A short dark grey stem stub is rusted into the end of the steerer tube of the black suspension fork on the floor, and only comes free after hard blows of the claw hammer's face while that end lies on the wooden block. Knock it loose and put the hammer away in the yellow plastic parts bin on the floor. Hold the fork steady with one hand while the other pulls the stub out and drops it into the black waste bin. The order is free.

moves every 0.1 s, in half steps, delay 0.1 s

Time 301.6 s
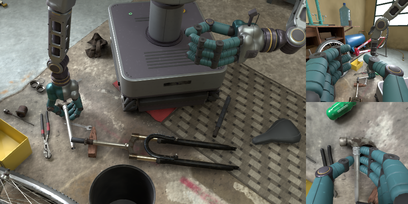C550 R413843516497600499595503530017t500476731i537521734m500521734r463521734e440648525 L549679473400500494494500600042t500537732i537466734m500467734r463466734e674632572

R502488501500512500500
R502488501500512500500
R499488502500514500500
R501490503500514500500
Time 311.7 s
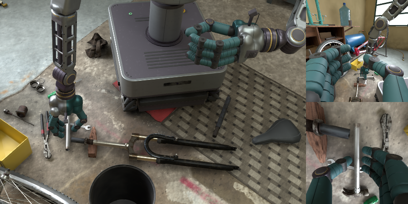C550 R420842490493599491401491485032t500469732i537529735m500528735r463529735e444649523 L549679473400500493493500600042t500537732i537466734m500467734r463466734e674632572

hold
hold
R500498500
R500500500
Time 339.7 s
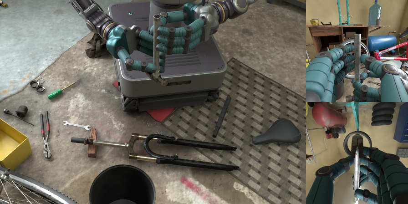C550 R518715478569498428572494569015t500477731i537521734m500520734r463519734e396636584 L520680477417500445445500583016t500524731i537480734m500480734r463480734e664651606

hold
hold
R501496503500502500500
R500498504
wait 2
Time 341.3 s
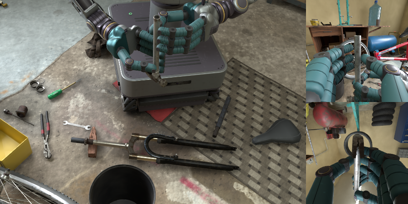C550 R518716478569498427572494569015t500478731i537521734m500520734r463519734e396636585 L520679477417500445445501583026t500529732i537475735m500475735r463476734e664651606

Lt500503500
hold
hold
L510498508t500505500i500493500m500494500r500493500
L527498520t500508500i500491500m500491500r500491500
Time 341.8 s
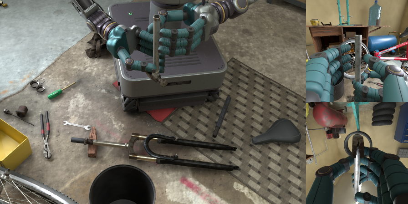C550 R518716478569498427572494569015t500478731i537521734m500520734r463519734e396636585 L520679477417500445445501583043t500537732i537467735m500466735r463467734e664651606

L547496532t500508500
L564496544499500502500
L569496548
L570498546r500499500
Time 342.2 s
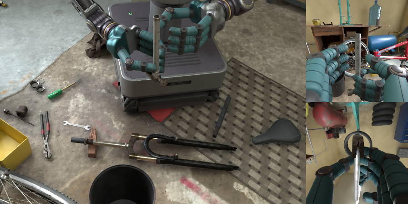C550 R518716478569498428572494569015t500478731i537521734m500520734r463519734e396636585 L528679483417501444444500583059t500544732i537458735m500458735r463458734e667647615

L561496540
L551496534
L535496525
hold
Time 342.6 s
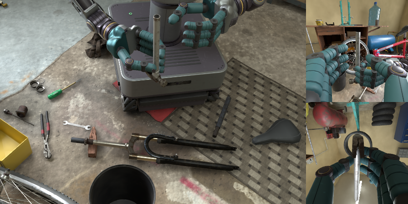C550 R518716478569498428572494569015t500478731i537521734m500520734r463519734e396636585 L541679491417500444444500583060t500545732i537458735m500457735r463457734e672641626

hold
hold
Rt500517493i500489496m500491497
L501496503t500501500i500499500r500499501
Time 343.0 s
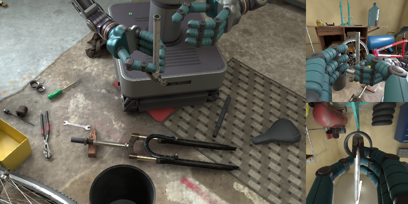C550 R518716478569498427572494569015t500478731i537521734m500520734r463519734e396636585 L543679492417500444444500583060t500545732i537458735m500457735r463457734e673640628

Lt500511504i500482503m500489503r500484503
Lt500535507i500448505m500467505r500450504
Lt500559504i500402486m500442503r500402486
Lt500559498i500410478m500439497r500409478
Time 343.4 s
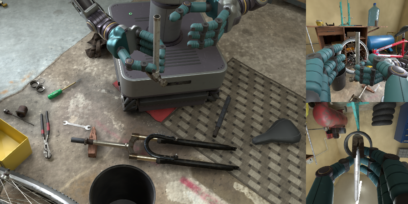C550 R518716478569498427572494569015t500478731i537521734m500520734r463519734e396636585 L543679493417500444444500583098t500564737i537425741m500437739r463427740e673640628

Lt500544493i500432469m500458494r500438476
Lt500524494m500479495r500474484
Lt500507498i500483487r500485489
Lt500504499r500488490
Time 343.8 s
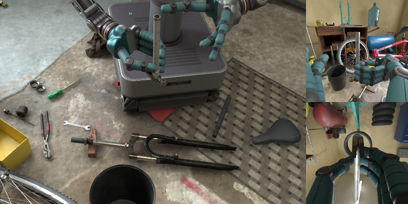C550 R518716478569498427572494569015t500478731i537521734m500520734r463519734e396636585 L543679493417500444444500583202t500615733i537341711m500385735r463346715e673640628

Lt500504499
R497496501 L502498501t500495499m500504500
R489502500501496503500 L509502499t500489499m500509500
R479510498503494508500 L517506496m500512500
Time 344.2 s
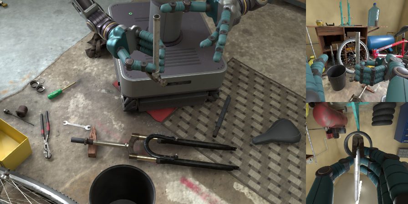C550 R517716478569498428572494569015t500478731i537521734m500520734r463519734e396636585 L543679492417500444444500583201t500614733i537335706m500386735r463336707e673640628

R467516495504490510500 L522510494501500498500t500492499m500511500
R458520496506490511500 L522512494t500494500m500511500
R452524496506488511500 L513518495502502494500t500494500m500511500
R452526496507486514500 L503524497506502492500t500494500m500511500
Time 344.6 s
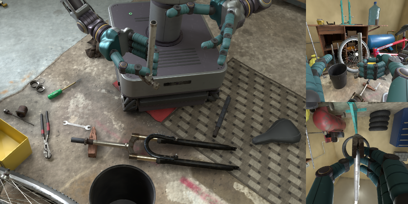C550 R511721477573505432568497573015t500478731i537521734m500520734r463519734e392630579 L547682491417501445445501583174t500603732i537335706m500401735r463336707e674639627

R453526494507486514500 L493528497507504488500t500494500m500511500
R453526494507488516500 L490532498509504484500t500493500m500511500
R450528495507488516500e485458453 L488532497508504481500t500493500m500511500
R450526495507486514500e487458452 L487532499508504481500t500492500m500511500
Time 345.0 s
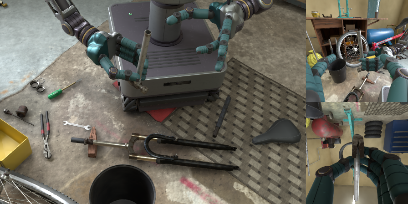C550 R501727476578516440561499579015t500478731i537521734m500520734r463519734e388620568 L546689490416511447447501585153t500596733i537335706m500414735r463336706e678636620

R451526493507488514500e492458447 L487532499509504484500t500492500m500511500
R453524494507488516500e494458446 L488532497509504484500t500492499m500511500
R455526494507488516500e498460447 L488532497509504484500t500491500m500512500
R453526494507486516500e500460446 L487532499508506481500t500491500m500512500
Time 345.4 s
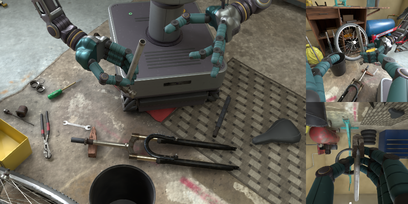C550 R491734475581526448554501584015t500478731i537521734m500520734r463519734e386613557 L543697490416523450449502586131t500587732i537335706m500427735r463336706e683630609

R455526494507486516500e504466448 L487532499508506481500t500490500m500512500
R457526493507488516500 L489532495508504481500t500490500m500512500
R460526497507488516500 L488532497509504482500t500490500m500512500
R458526496506488518500 L488532497509506482500t500490500m500512500
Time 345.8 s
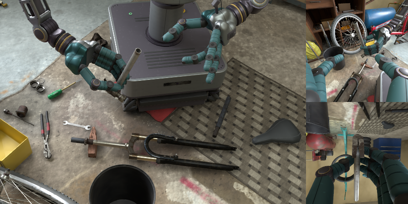C550 R482741474583536457546502589015t500478731i537521734m500520734r463519734e387606547 L540705489418535454452503588106t500577732i537335706m500442735r463336706e686623594

R459526494506486518500 L488532497509506482500t500491500m500512500
R464526494506486518500 L488532497507506483500t500489500m500512500
R466526495505486519500 L486532498507504483500t500489500m500513500
R467524497505488519500 L486532497509504484500t500488500m500512500
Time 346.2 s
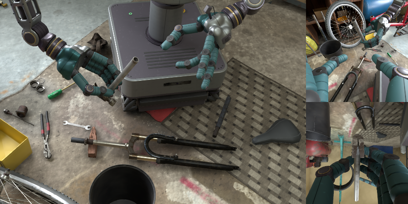C550 R474747473582546466537503593015t500478731i537521734m500520734r463519734e390602537 L538713488421546460456502590081t500565732i537335706m500456735r463336706e687615577

R468524498505486519500 L486532498509506482500t500488500m500506500
R471526497503486519500 L486534497508506481500t500488500m500504500
R471526497503486519500 L484534498507506483500t500487500
R472526499503486519500 L482534497507504483500t500487500
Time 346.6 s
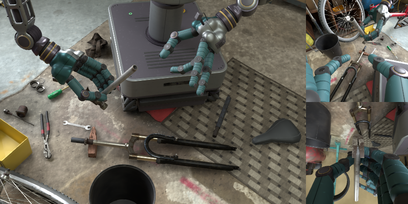C550 R468754473579557475527505596015t500478731i537521734m500520734r463519734e393598529 L535721487425556464458502591059t500552732i537335706m500465735r463336706e683607558

R473524498503486519500t500516494i500488495m500490496 L484534498507504483500t500487500
R476524496502486520500 L482532497507504483500t500497499i500501501m500505499r500501501
R477524497502486520500 L481534499507506483500t500494497i500505504m500513496r500507506
R479524498501486520500 L479534498506506485500t500498500i500501500m500501500r500499500
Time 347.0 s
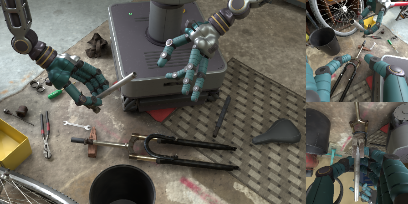C550 R463761472573566484517506598015t500477731i537521734m500520734r463519734e398597521 L531729487431565469461502592045t500541732i537336707m500468734r463336707e675602542

R478526500501484520500 L479536498506504485500t500494499i500501501m500503499r500502502
R480526501501484520500 L479536498506504485500t500500501i500496497m500492502r500496497
R484524498501484520500 L477536499506504485500t500498501m500495501
R485524500502486520500 L477536497506504485500
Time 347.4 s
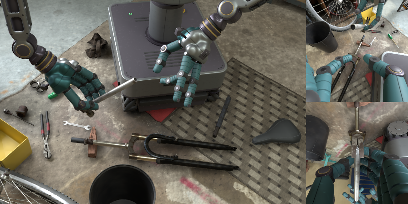C550 R458768472566575492505507600015t500477731i537521734m500520734r463519734e404596514 L526737486436572474464501593039t500537731i537336707m500470734r463337707e663598527

R484524498501486520500 L476536501506504485500
R485524500501484520500 L475536498504504484500
R483524499500484522500 L474538500503504486500
R485524500502486522500 L473538498503504486500
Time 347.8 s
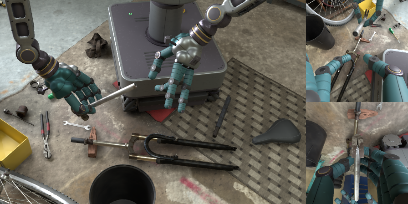C550 R455774472557582498494506600015t500477731i537521734m500520734r463519734e410596507 L521746486442579478466501594041t500536732i537337708m500467734r463336706e649595514

R485524500501486520500 L474538500503504486500
R485526500501484520500 L472536499503504486500
R486526498501484520500 L475538498503504486500
R488526497501486518500 L472538499503504488500
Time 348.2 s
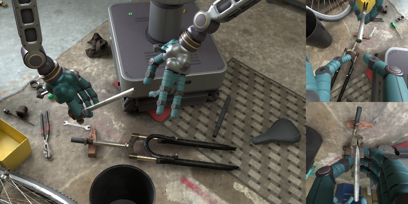C550 R451781472545589504483505598015t500477731i537521734m500520734r463519734e418596500 L516755486448584482469501595041t500536732i537337708m500467734r463336706e632594505

R490532503502488516500 L472536499503504488500
R493536501500492515500 L472536499503502488500
R496538500499494513500e533536494 L472532499503502488500
R499540502499494508500 L477532499501502487500
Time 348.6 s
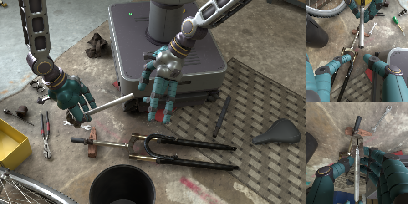C550 R449789472537593508475501597015t500477731i537521734m500520734r463519734e427601496 L510763486453587486471500596041t500536732i537337708m500467734r463336706e615595499

R501544503500496506500 L478528500500504489500
R504546502 L480526501502502490500
R506542502 L483522499501502492500
R504538502 L483518499501502492500
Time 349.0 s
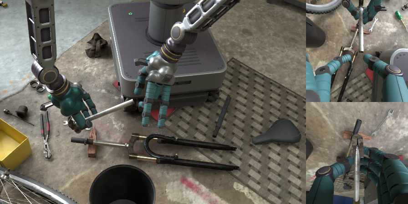C550 R449800472534593510473500596015t500477731i537521734m500520734r463519734e433611497 L506770485459590488473500596041t500536732i537337708m500467734r463336706e599595496

R504532502 L487518499500502494500
R504526502 L487514499500502494500
R502520501 L490512503
R502514501 L491508501500500496500
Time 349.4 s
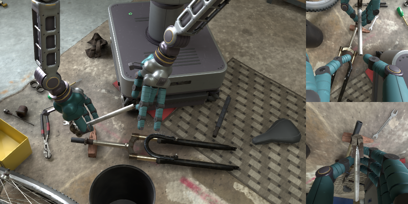C550 R450807473534593510473500596015t500477731i537521734m500520734r463519734e437621501 L503774485462592490474500597041t500536732i537337708m500467734r463336706e588595495

R502506501
hold
hold
hold
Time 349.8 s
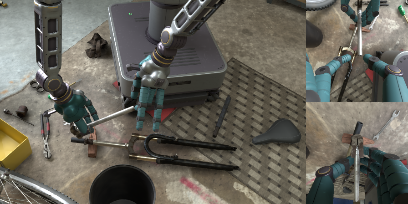C550 R450810473534594509473501596015t500477731i537521734m500520734r463519734e438624503 L503776485464593490474500597041t500536732i537337708m500467734r463336706e583595495

hold
hold
R498490499
R497488497
hold
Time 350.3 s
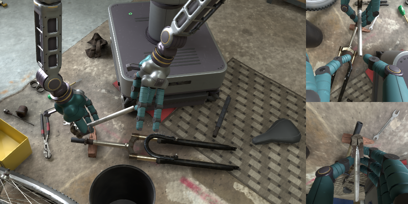C550 R450809473534594509473501596015t500477731i537521734m500520734r463519734e438624502 L502776485464593490474500597041t500536732i537337708m500467734r463336706e583595495

hold
hold
L492512503t500499500
L484530507t500496499i500501500m500504499r500502501
L477546510t500498500i500499499m500502500r500501500
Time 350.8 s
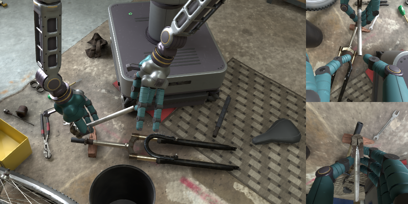C550 R450809472533594509473501596015t500477731i537521734m500520734r463519734e438623502 L502776485464593490474500597041t500536732i537337708m500467734r463336706e583595495

L476548505t500497499i500499499m500503499r500501500
L478546502t500501500m500499501r500498498
L481540499t500501500i500495495
L486532497
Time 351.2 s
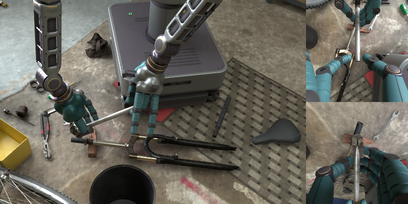C550 R450809472533594509473501596015t500477731i537521734m500520734r463519734e438623502 L497787486464593491474499597036t500534732i537340710m500469734r463337707e576605499

L492522499i500495495
L496510498i500494494
hold
hold
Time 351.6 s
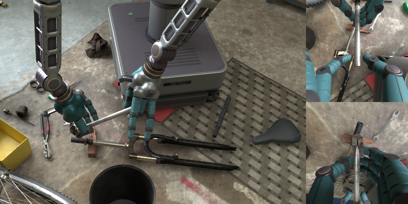C550 R450809472533594509473501596015t500477731i537521734m500520734r463519734e438623502 L495793486464593491474500597039t500534732i537340711m500468735r463336706e572610502

Lt500498500i500496496m500504500
Lt500495500m500506500
hold
Lt500495500m500506499
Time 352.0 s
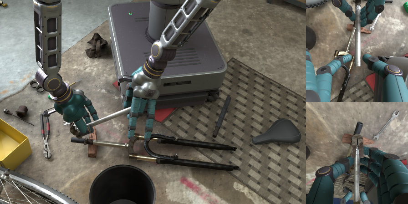C550 R450809472534594509473501596015t500477731i537521734m500520734r463519734e438623502 L495792486464593490474500597034t500533732i537341711m500470735r463336706e573610502

Lt500495500m500506499
Lm500506500
Lt500496500
Lt500495500m500504500
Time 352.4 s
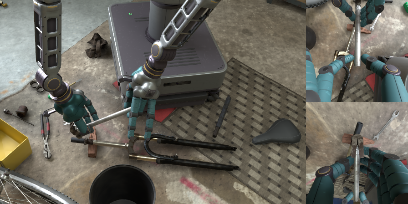C550 R450809472534594509473501596015t500477731i537521734m500520734r463519734e438623502 L495792486464593490474500597022t500527732i537341712m500477734r463336706e573610502

Lt500500501m500501500
Lt500494498i500497497m500511496r500504504
Lt500487495i500501501m500522491r500508507
Lt500481492i500506505m500529487r500510508
Li500509507r500510508
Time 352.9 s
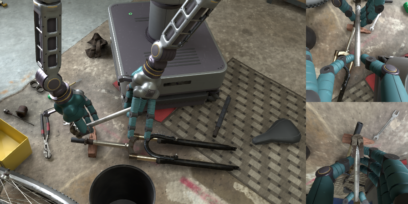C550 R450809472534594509473501596015t500477731i537521734m500520734r463519734e438623502 L495792486464593490474500597017t500525732i537343713m500480734r463339709e573610502

Lt500481492i500510508m500528487r500510508
Li500508506r500510507
Li500505503r500511507
Lr500511507
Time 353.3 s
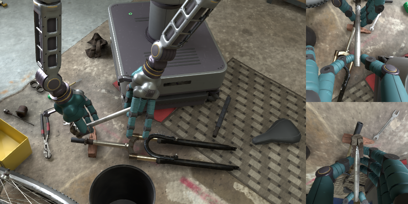C550 R450809472534594509473501596015t500477732i537521734m500520734r463519734e438623502 L495793486464593490474500597015t500524731i537354722m500481734r463351719e573610502

Li500502501m500528488r500511506
R500496500 L502500501r500511506
R500500500 L502506501r500511506
R500506500 L501512503r500511505
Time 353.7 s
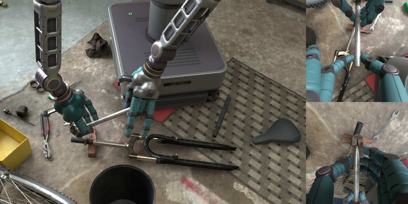C550 R450809472534594509473501596015t500477732i537521734m500520734r463519734e438624502 L495793486464593490474500597015t500524731i537363728m500481734r463365727e573611502

R499510502 L501514503
R499510502 L502512501
R499506502 L501508498
R500500500t500508497i500493498m500495498r500495499
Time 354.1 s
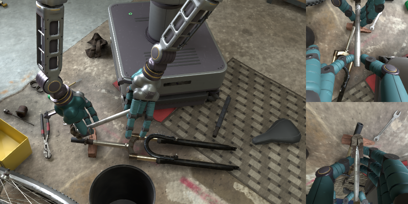C550 R450812472534594509473500596015t500477732i537521734m500520734r463519734e440628504 L495796486464593490474500597015t500524731i537363728m500481734r463376732e572614504

Rt500501500i500499500m500500501r500501500 L499498502
Rt500499500i500501500m500501500
Rt500499500i500502500m500502500r500502500
Rt500498499i500502499m500502499r500502499
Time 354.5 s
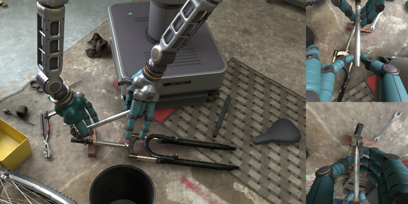C550 R450813472533594509473501596018t500476732i537522734m500521734r463521735e440629505 L495797486464593490474500597015t500524731i537363728m500481734r463376732e572614504

R499496502t500498500i500503500m500503500r500503500
Rt500491499i500508500m500509500r500510500
Rt500490500i500509501m500509501r500510501
Rt500492500
Rr500504500
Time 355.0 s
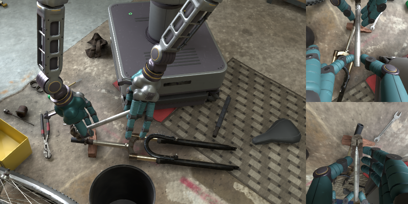C550 R450813472533594509473501596032t500469732i537529734m500529734r463529735e440629505 L495797486464593490474500597015t500524731i537363728m500481734r463376732e572614504

Rm500502500
hold
R490498498498500506500
R473504493496500516500
R457506489493500523500
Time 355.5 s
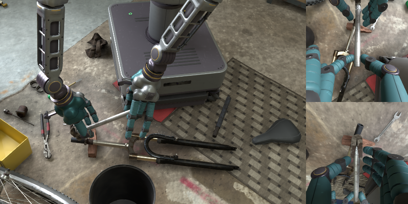C550 R449813472532594508473501596040t500465732i537532735m500533734r463533735e440628504 L495797486464593490474500597015t500524731i537363728m500481734r463376732e572614504

R451506488493500527500
R453504489494500526500
R461504490495500522500
R473502491496500516500
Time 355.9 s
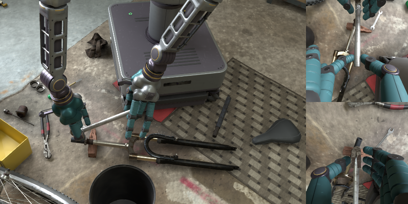C550 R440816470517598504473501596040t500465732i537532735m500533734r463533735e443625501 L495797486464593490474500597015t500524731i537363728m500481734r463376732e572614504

R488498497
L502496501500502500500
R500494500
hold
